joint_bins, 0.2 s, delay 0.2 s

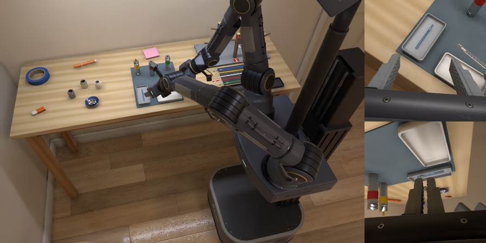R joints -30 15 -73 140 -47 -28 26, 382 -381 88, 70 -15 -70, 25 97 5, 5. L joints -38 65 18 71 139 -24 13, 485 -321 122, 32 -59 -74, -87 -49 0, 70. Torso joints 463. Camera 547 609 1078, -12 -60 -79, -98 21 -1

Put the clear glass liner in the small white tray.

139 140 135 130 134 114 126 11 128 128 128 128 128 128 128 163 128
